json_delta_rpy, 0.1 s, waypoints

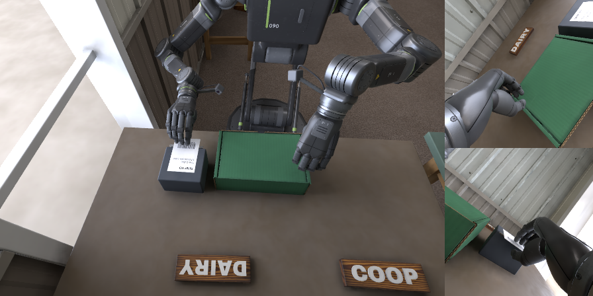R 611 -261 77, 78 6 -62, 61 11 78, 18, tips 15 30 124, 21 63 125, 4 64 125, -12 64 121, -27 66 109. L 650 61 120, -9 -1 -100, -94 33 8, 10, tips 15 -36 123, 21 -59 125, 4 -62 125, -13 -60 122, -28 -62 109. Base. Camera 1001 -58 649, -55 -14 -83, -17 98 -5

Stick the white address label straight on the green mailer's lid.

{"right": {"position": {"x": -0.2, "y": -0.2, "z": 0.2}, "grip": 0.12, "thumb": {"thumb_x": 0.0, "thumb_y": 4.5, "thumb_z": 0.0}, "index": {"index_x": 0.0, "index_y": -4.5, "index_z": 0.0}, "middle": {"middle_x": 0.0, "middle_y": -4.0, "middle_z": 0.0}, "ring": {"ring_x": 0.0, "ring_y": -3.5, "ring_z": 0.0}, "little": {"little_x": 0.0, "little_y": -4.5, "little_z": 0.0}}, "left": {"rotation": {"roll": 0.3, "pitch": 0.2, "yaw": 0.0}, "grip": 0.07, "thumb": {"thumb_x": -0.1, "thumb_y": -0.7, "thumb_z": -0.3}, "index": {"index_x": 0.0, "index_y": 0.5, "index_z": 0.0}, "middle": {"middle_x": 0.0, "middle_y": 1.4, "middle_z": 0.0}, "ring": {"ring_x": 0.0, "ring_y": 0.1, "ring_z": 0.0}, "little": {"little_x": -0.1, "little_y": 0.3, "little_z": 0.0}}, "base": {"forward": 0.6, "left": -0.4, "turn_left": 0.0}}
